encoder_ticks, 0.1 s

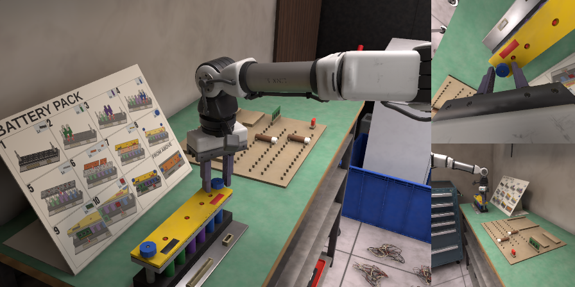R joints -75 109 101 97 72 77 -159, 710 246 98, 1 0 -100, 63 78 0, 36. Torso joints 614. Base. Camera 445 924 557, 33 -83 -45, -93 -37 0
1190,3290,3192,3150,2866,2926,240,36,614,0,0,2048

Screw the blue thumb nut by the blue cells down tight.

1191,3290,3191,3149,2865,2927,241,17,614,0,0,2048
